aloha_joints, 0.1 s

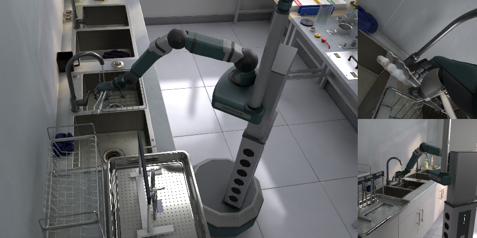R joints -20 71 74 -20 -5, 749 260 73, 30 5 -95, 87 39 30, 26, tips 15 25 125, 24 68 125, 6 65 126. Torso joints 772. Base. Camera -214 1374 1376, 28 -65 -71, -89 -45 7
[-0.345, 1.244, 1.291, -0.347, -0.092, 0.27, 0.015, 0.025, 0.125, 0.024, 0.068, 0.125, 0.006, 0.065, 0.126, 0.772, 0.000, 0.000, 0.000]

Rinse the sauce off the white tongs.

[-0.341, 1.241, 1.294, -0.349, -0.100, 0.12, 0.015, 0.028, 0.125, 0.024, 0.068, 0.125, 0.006, 0.062, 0.125, 0.772, 0.000, 0.000, 0.000]
